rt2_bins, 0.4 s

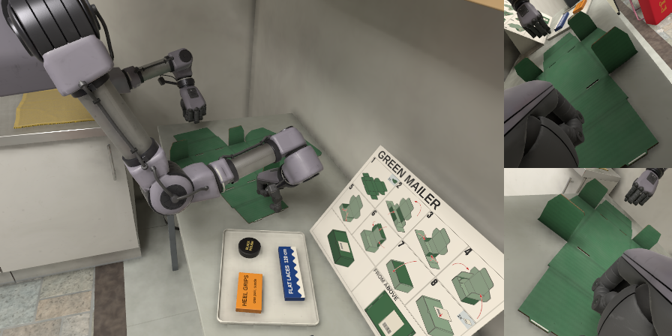R 462 -248 41, 0 0 -100, -1 100 0, 9, tips 15 18 108, 22 42 64, 5 44 74, -11 40 66, -27 38 60. L 455 253 42, 0 0 -100, -1 100 0, 9, tips 15 -18 108, 22 -41 64, 5 -44 74, -11 -40 66, -27 -38 60. Base. Camera -20 -855 722, 46 66 -59, 85 -53 7

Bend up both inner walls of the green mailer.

0 128 128 111 128 128 128 230 128 128 128 128 128 128 128 128 128 128 128 128 128 128 128 128 128 111 128 128 128 231 128 128 128 128 128 128 128 128 128 128 128 128 128 128 128 128 128 128
